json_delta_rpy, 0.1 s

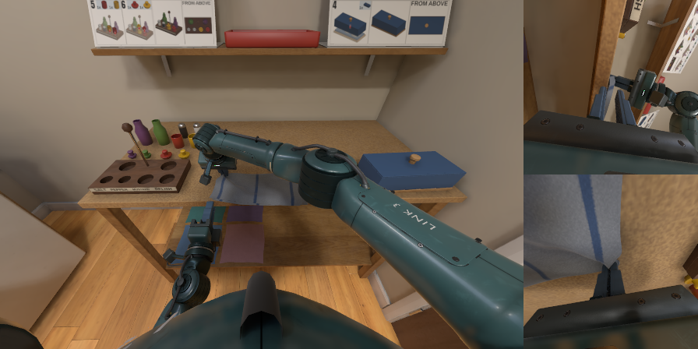R 595 134 58, 42 0 -91, 1 100 0, 2. L 444 154 46, 100 2 3, -3 -2 100, 18. Base. Head 0 41. Camera 113 0 471, 75 0 -66, 0 -100 0

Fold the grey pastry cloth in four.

{"right": {"grip": 0.00}, "left": {"position": {"x": 0.0, "y": -0.5, "z": -3.2}, "grip": 0.20}}
